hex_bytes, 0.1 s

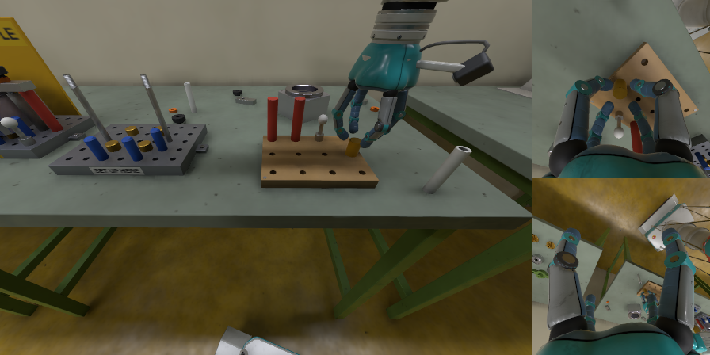R 491 -166 5, 1 100 -1, -95 1 31, 126, tips 0 -73 123, 72 0 123, 0 72 123, -72 0 123. L 163 146 281, 0 100 -1, -2 -1 -100, 37, tips 0 25 123, 25 0 123, 0 -25 123, -25 0 123. Base. Camera 1029, 0 66 75, 100 0 0

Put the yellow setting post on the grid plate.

8008008008008008000008008008008008008008008008008008008007F97FE82B800800800B61800800800800800800800800800800800800800800800
